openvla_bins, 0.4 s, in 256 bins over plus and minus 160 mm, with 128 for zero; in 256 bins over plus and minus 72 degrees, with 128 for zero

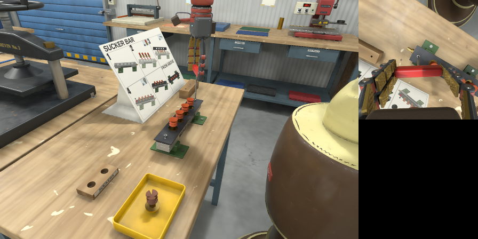R 63 -172 781, -2 84 54, 17 53 -83, 88. Camera 445, 2 -85 -53

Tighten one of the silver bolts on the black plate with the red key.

128 129 128 129 90 104 147
